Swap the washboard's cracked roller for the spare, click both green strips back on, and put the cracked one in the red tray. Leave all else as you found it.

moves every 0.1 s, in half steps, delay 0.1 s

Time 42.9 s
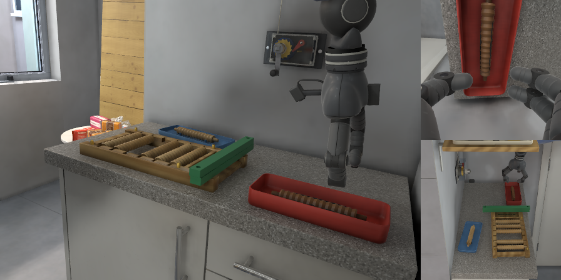C517 R563550380518598507546485587073t500452671i515548673m485548673e492447279

Rt500458506i500537506m500537506
hold
Rt500487498i500513498m500513498
Ri500507499
hold
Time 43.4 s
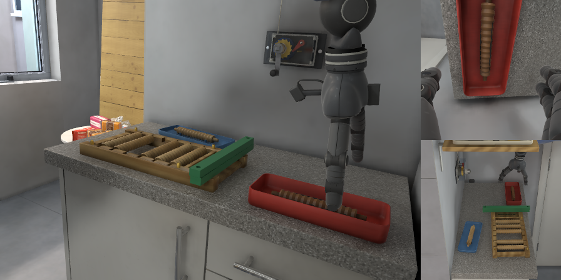C517 R563550380518598507546485587152t500408677i515590678m485590678e492447279

R491496508t500509500i500490500m500490500
R479494522502500499500t500512500i500487500m500488500
R461488545506502498500t500511500i500489500m500488500e499498509
R439484570509502496500t500509499i500489499m500489499e498494516
R422480588509502496500t500507500i500489500m500489500e498492525
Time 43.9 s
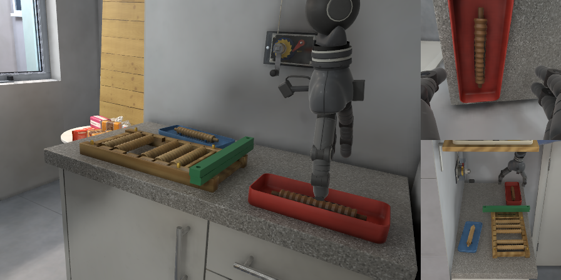C517 R553548392520597511547480586127t500423677i515573678m485573678e491446282

R416478599511502495500t500507500i500489500m500488500e499492533
R415480602513502494500t500507500i500488500m500488500e501492539
R415480600512502497500t500507500i500488500m500488500e500492541
R415480600512502497500t500507500i500488500m500488500e499492548
R415482600512502497500t500508500i500488500m500488500e498492551
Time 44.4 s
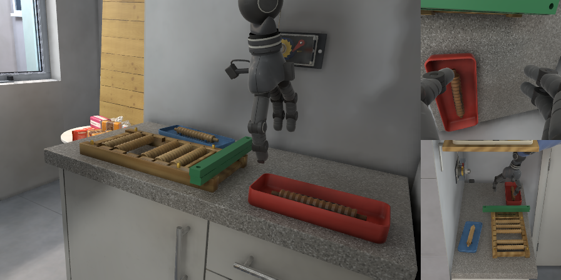C517 R533544417525595519548471583102t500432677i515557678m485557678e490442294

R419488600512502497500t500509500i500488500m500488500e499494559
R423496603511502500500t500510500i500488500m500488500e501500569
R429508607509500501500t500510500i500488500m500488500e505508578
R436518608508500503500t500510500i500488500m500488500e509516586
R439524611509502505500t500509500i500488500m500488500e509520592
